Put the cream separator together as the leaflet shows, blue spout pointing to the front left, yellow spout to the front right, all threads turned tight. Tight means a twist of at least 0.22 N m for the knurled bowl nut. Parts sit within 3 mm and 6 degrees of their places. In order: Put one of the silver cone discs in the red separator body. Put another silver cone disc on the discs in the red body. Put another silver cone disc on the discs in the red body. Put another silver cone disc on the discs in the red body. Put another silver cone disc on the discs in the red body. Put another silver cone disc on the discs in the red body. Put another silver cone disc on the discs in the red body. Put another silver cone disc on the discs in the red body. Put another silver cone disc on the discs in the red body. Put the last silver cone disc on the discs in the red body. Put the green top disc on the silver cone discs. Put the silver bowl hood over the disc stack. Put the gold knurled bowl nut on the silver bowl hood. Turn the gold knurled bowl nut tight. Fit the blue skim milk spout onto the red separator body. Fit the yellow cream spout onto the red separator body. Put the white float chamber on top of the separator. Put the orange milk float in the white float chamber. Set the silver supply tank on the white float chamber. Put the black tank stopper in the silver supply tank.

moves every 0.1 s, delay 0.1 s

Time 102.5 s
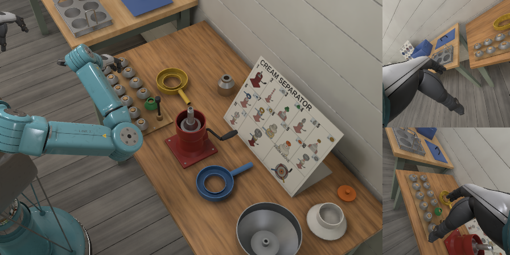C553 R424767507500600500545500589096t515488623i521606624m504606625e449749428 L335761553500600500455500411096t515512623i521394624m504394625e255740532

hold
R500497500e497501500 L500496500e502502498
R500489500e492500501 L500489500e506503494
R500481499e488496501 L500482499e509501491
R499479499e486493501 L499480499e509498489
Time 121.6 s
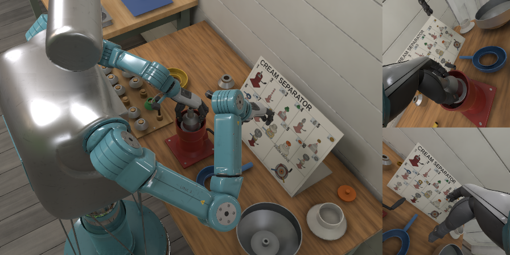C553 R542759448500600500586500551096t515488623i521606624m504606625e515749373 L497791481501600498400501501052t515488625i521421626m504420625e421761532

L500507500
L500503500
hold
hold
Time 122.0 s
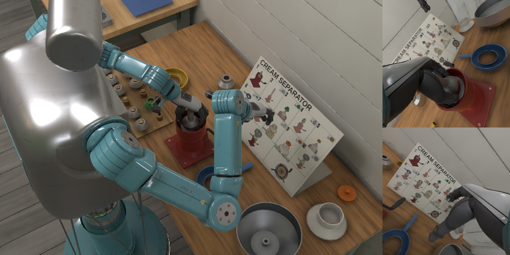C553 R542759448500600500586500551096t515488623i521606624m504606625e515749373 L497793481501600498400501501052t515488625i521421626m504420625e420761532

hold
L500499500t500498500i500501500m500501500
L500497500t501500500i500501500m500501500
L500488500t500501500i500499500m500499500
L500478500t500502500i500498500m500498500
L500470501t500502500i500497500m500497500e512490505
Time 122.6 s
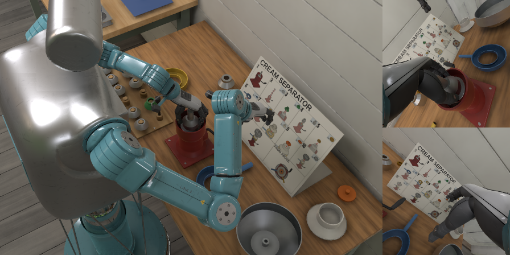C553 R542759448500600500586500551096t515488623i521606624m504606625e515749373 L497790481501600498400501501054t516489625i521420626m504419626e421760532

L499467503t500503500i500497500m500497500e513488507
L494469511500502500500t500503500i500494500m500495500
L488477521500503500500i500496500
L481497532500504500500m500498500
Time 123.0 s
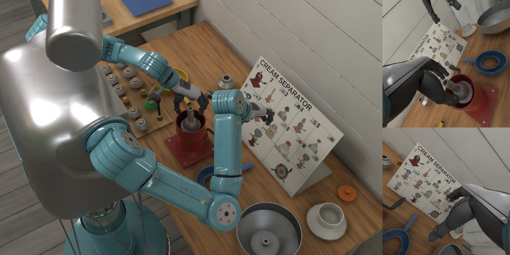C553 R543759448500600500586500551096t515488623i521606624m504606625e515749373 L494776486502600498400502503063t515492625i521414626m504414626e423755538

L476517537500505500500
L471529535500506501500
L468533530501506500500
L465536523501506500500
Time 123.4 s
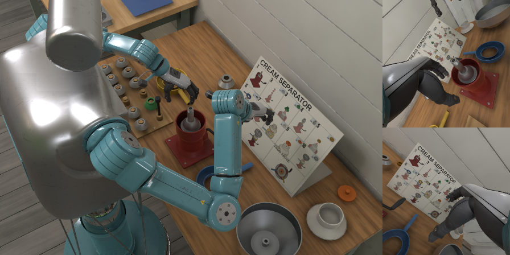C553 R542759448500600500586500551096t515488623i521606624m504606625e515749373 L484784499501600498400502510064t515493625i521414626m504414625e401752548

L463536518500506500500
L461536512500505500500
L459537507500505500500
L458536502501506500500
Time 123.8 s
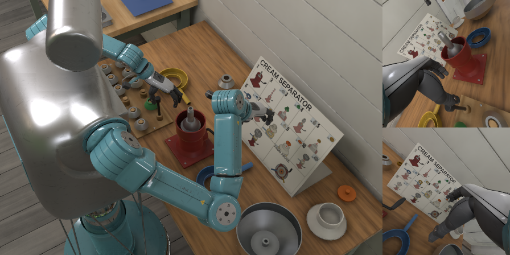C553 R542759448500600500586500551096t515488623i521606624m504606625e515749373 L468799506502600499402502518064t515493625i521414626m504414625e381747551

L459535498501505500500
L463535494500504500500
L470535494500503500500
L480532496500502500500
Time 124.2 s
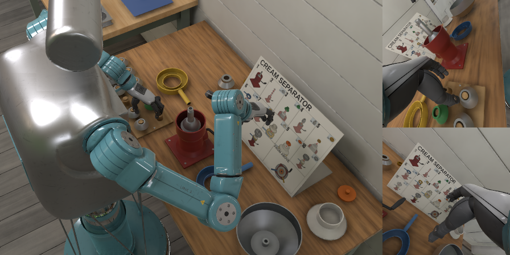C553 R542759448500600500586500551096t515488623i521606624m504606625e515749373 L452814504502600499403502525064t515493625i521414626m504414625e369744549

L490528497e498507494
L497522498
L500515500
L500508500
